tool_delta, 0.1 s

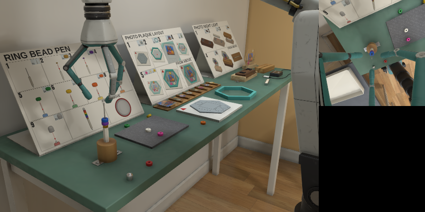R -141 251 733, 0 100 0, 100 0 -2, 54, tips 0 -34 181, 28 16 180, -28 16 180. Camera 410, 0 34 94, 100 0 0

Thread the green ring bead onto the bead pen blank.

R500500500500500500601t500443520i546527521m454527521
